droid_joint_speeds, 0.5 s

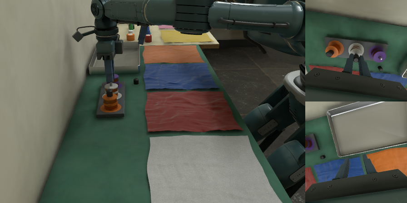R joints 90 62 -84 111 -99 86 -131, 477 -280 113, 25 0 -97, 1 -100 0, 40. L joints 95 3 -100 51 -79 86 -137, 575 21 81, -1 1 -100, -8 -100 -1, 17. Torso joints 267. Base. Camera 476 939 449, -3 -89 -45, -100 4 -1

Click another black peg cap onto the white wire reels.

[0.00, 0.00, 0.00, 0.00, 0.00, 0.00, 0.00, 0.64, -0.03, 0.00, -0.01, 0.00, -0.01, -0.03, 0.00, 1.00, 0.000, 0.000, 0.000, 0.000]
